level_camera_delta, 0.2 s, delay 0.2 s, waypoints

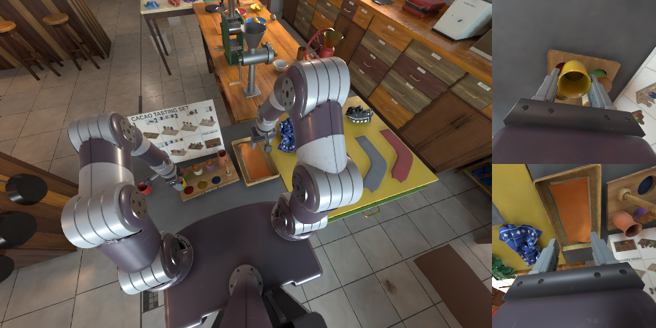R 65 613 449, -5 99 15, -96 0 -29, 60. L -328 750 314, -1 100 0, -38 -1 92, 54. Base. Camera 845, 0 87 49, 100 0 0

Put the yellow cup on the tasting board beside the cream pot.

R499500500501500500500 L555500508500501499495 B501500500
